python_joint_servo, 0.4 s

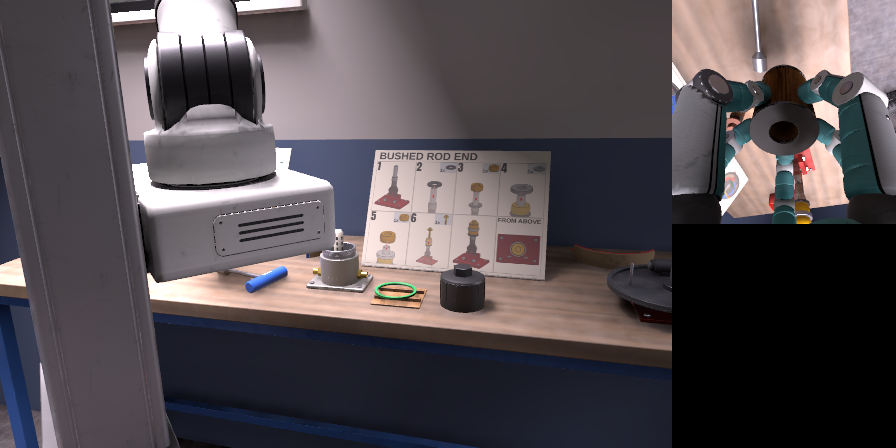R joints -77 40 91 0 49 -77, 190 577 1022, 0 0 -100, -90 44 0, 49, tips 0 -31 146, 31 -9 146, 19 26 146, -19 28 146, -31 -10 146. Torso joints 798. Camera -113 -629 1268, 45 86 -26, 88 -47 -4
arm.servo_j([-1.348, 0.696, 1.590, 0.001, 0.851, -1.337])
arm.gripper.move(0.049)
arm.move_thumb(0.000, -0.031, 0.146)
arm.move_index(0.031, -0.009, 0.146)
arm.move_middle(0.019, 0.026, 0.146)
arm.move_ring(-0.019, 0.028, 0.146)
arm.move_little(-0.031, -0.010, 0.146)
torso.move(0.798)

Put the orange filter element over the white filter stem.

arm.servo_j([-1.184, 0.605, 1.715, -0.003, 0.823, -1.538])
arm.gripper.move(0.034)
arm.move_thumb(0.000, -0.003, 0.130)
arm.move_index(-0.008, 0.001, 0.121)
arm.move_middle(-0.004, -0.007, 0.121)
arm.move_ring(0.004, -0.005, 0.122)
arm.move_little(0.005, 0.002, 0.122)
